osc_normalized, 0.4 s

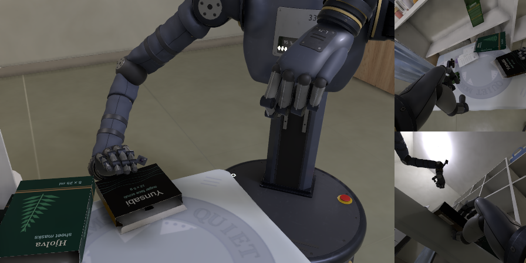R 468 -281 605, 69 72 -7, 0 11 99, 46, tips 15 16 124, 21 78 125, 4 77 125, -13 78 121, -28 80 109. L 519 31 842, -5 -10 -99, -90 43 0, 18, tips 17 -23 107, 17 -70 108, 6 -44 74, -10 -40 66, -21 -39 59. Camera 1042 89 1104, -81 -31 -50, -35 94 0

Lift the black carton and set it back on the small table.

[-0.068, -0.080, 0.011, 0.000, 0.000, 0.000, 0.04, 0.000, 0.000, 0.000, 0.000, 0.000, 0.000, 0.000, 0.000, 0.000, 0.000, 0.000, 0.000, 0.000, 0.000, 0.000, 0.000, 0.000, 0.000, 0.000, 0.000, 0.000, 0.61, 0.000, 0.000, 0.000, 0.000, 0.000, 0.000, 0.000, 0.000, 0.000, 0.000, 0.000, 0.000, 0.000, 0.000, 0.000]
